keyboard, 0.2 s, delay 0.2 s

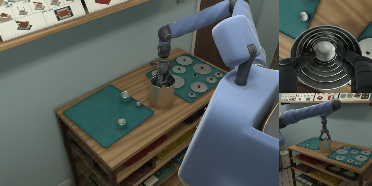R 138 1093 1457, -1 100 0, 33 1 94, 52, tips 0 -38 176, 15 37 178, -15 37 178. Base. Camera 2081, 0 63 78, 100 1 0

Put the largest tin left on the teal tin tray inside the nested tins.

> r3 s1 z6
